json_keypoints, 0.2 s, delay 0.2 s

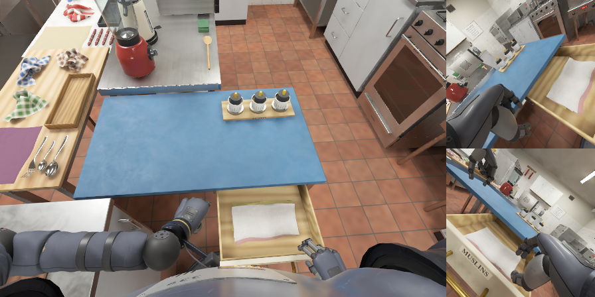R 160 -261 897, 41 9 -91, 88 21 42, 32, tips 15 23 124, 24 70 125, 7 71 125, -10 40 66, -21 39 59. L 283 43 957, 9 -5 -100, -88 46 -10, 21, tips 15 -22 125, 15 -72 125, 7 -43 74, -10 -41 65, -21 -39 59. Base. Head -5 58. Camera 118 -5 1609, 53 -5 -85, -9 -100 0
{"right": {"points": [110.9, -272.0, 1005.6, 136.6, -266.1, 885.7, 182.6, -255.2, 907.3], "thumb": [14.7, 23.2, 124.0], "index": [23.6, 69.8, 125.3], "middle": [6.5, 70.5, 125.1], "ring": [-9.8, 40.2, 66.4], "little": [-21.2, 38.8, 59.5]}, "left": {"points": [272.2, 48.0, 1076.4, 264.6, 51.9, 955.0, 300.5, 33.2, 959.0], "thumb": [14.8, -21.8, 124.6], "index": [14.8, -71.6, 125.1], "middle": [6.6, -43.4, 74.3], "ring": [-9.8, -40.6, 65.4], "little": [-21.2, -38.8, 59.3]}, "base": [0.0, 0.0, 0.000], "head": [-0.088, 1.011]}

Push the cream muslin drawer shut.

{"right": {"points": [61.9, -252.0, 987.1, 104.3, -245.5, 872.1, 147.5, -238.9, 900.1], "thumb": [14.3, 23.1, 124.2], "index": [23.6, 69.5, 124.9], "middle": [6.5, 70.8, 125.2], "ring": [-10.0, 40.7, 66.0], "little": [-20.8, 38.8, 59.4]}, "left": {"points": [266.8, 76.5, 1092.1, 262.9, 78.7, 970.5, 299.4, 61.9, 975.8], "thumb": [14.9, -21.8, 124.2], "index": [14.6, -71.4, 125.0], "middle": [6.6, -43.5, 74.5], "ring": [-9.9, -40.7, 65.6], "little": [-21.0, -38.8, 59.3]}}
